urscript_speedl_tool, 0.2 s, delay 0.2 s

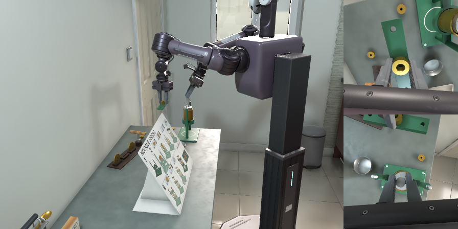R 75 553 1762, -47 88 -4, -8 0 100, 17. L -66 583 1749, 0 100 0, 88 0 -48, 29. Base. Camera 809, -1 36 93, 100 3 0

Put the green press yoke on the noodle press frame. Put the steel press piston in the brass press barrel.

speedl(in_tool([-0.050, 0.002, 0.096, 0.00, 0.00, 0.00]), a=5) # right
rq_move(255) # right
speedl(in_tool([0.000, 0.000, 0.000, 0.00, 0.00, 0.00]), a=5) # left
rq_move(255) # left
set_base([0.000, 0.000, 0.00])
